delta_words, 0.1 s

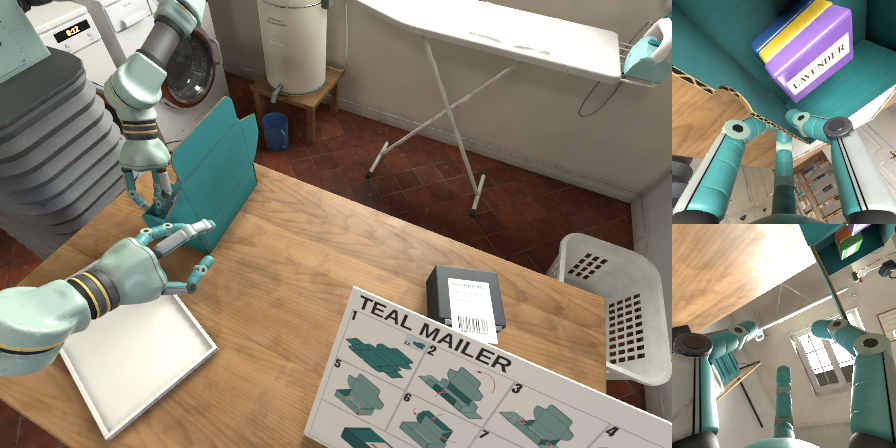R -207 478 303, 49 41 77, -28 -76 58, 64, tips 0 -39 146, 35 20 146, -35 20 147. L -366 594 459, 0 86 -51, 90 -22 -37, 0, tips 0 10 146, 4 -4 145, -5 -3 146. Base. Camera 1466, 4 81 58, 100 -5 0

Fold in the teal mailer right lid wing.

R right 0 close 1t500500500i500500501m500500500 L right 3 down 4 near 3 ccw 1 open 31t500475483i472518474m531518471 B500500500
